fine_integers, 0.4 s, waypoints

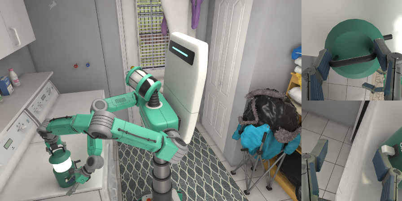R 592 125 67, 78 7 -62, 8 -100 -1, 70. L 625 -2 249, 8 -34 -94, -98 -20 -1, 65. Base. Camera 288 936 998, -21 -85 -48, -97 25 -4
59186,12453,6746,-27917,-994,-13427,6975,62546,-161,24912,22437,-18329,4100,6522,0,0,0

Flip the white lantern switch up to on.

55723,11707,7105,-27977,-976,-13644,6999,62521,-52,24860,22502,-18194,3992,9849,6,-1,1
